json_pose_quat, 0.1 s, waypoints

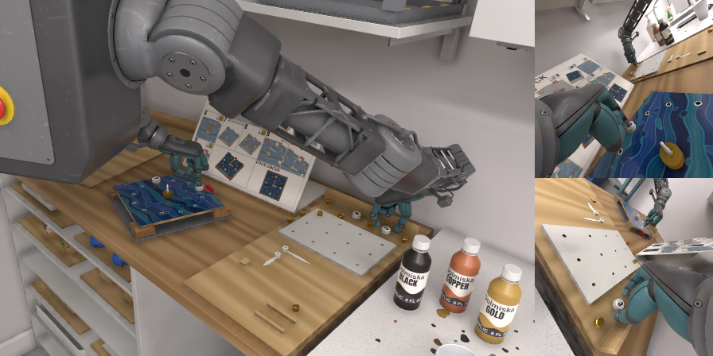R 496 -568 936, 21 -2 -98, 13 99 0, 18, tips 15 24 125, 15 70 125, 7 43 74, -10 40 66. L 534 -70 956, 7 -32 -94, -19 93 -33, 0, tips 21 -44 80, 17 -48 125, 7 -44 74, -10 -40 66. Base. Camera -503 -438 1522, 88 15 -45, 20 -98 6
{"right": {"position": [0.496, -0.568, 0.936], "rotation": [0.104, 0.066, 0.992, -0.005], "gripper": 0.018, "thumb": [0.015, 0.024, 0.125], "index": [0.015, 0.070, 0.125], "middle": [0.007, 0.043, 0.074], "ring": [-0.010, 0.040, 0.066]}, "left": {"position": [0.534, -0.070, 0.956], "rotation": [0.021, -0.098, 0.981, -0.165], "gripper": 0.000, "thumb": [0.021, -0.044, 0.080], "index": [0.017, -0.048, 0.125], "middle": [0.007, -0.044, 0.074], "ring": [-0.010, -0.040, 0.066]}, "base": [0.000, 0.000, 0.000]}

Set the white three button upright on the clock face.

{"right": {"position": [0.496, -0.566, 0.931], "rotation": [0.105, 0.066, 0.992, -0.005], "middle": [0.006, 0.043, 0.074]}, "left": {"rotation": [0.021, -0.098, 0.982, -0.159], "ring": [-0.010, -0.040, 0.067]}, "base": [0.000, 0.000, -0.001]}
